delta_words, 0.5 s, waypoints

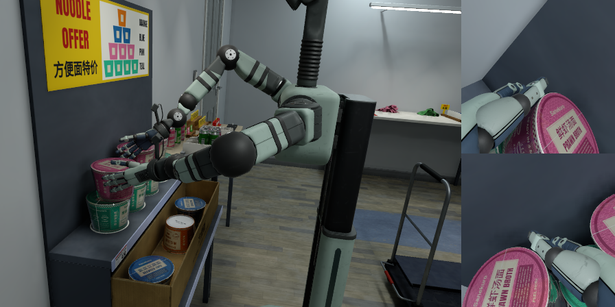R -306 343 1066, -29 39 -87, -75 47 46, 35, tips 58 74 73, 28 119 84, 5 124 91, -19 119 85. L -285 357 967, -47 8 88, 76 -47 46, 34, tips 57 -74 73, 28 -118 83, 5 -124 91, -19 -120 84. Base. Camera 773, 2 29 96, 100 -7 0

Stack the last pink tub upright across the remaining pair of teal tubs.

R left 26 up 6 near 4 tipaway 4 ccw 10 tipright 15 open 1t500500500i500500500m500503497r500500500 L left 5 up 15 away 17 tipnear 1 ccw 15 tipright 16 close 1t500500500i500500501m500498497r501500500 B500499500
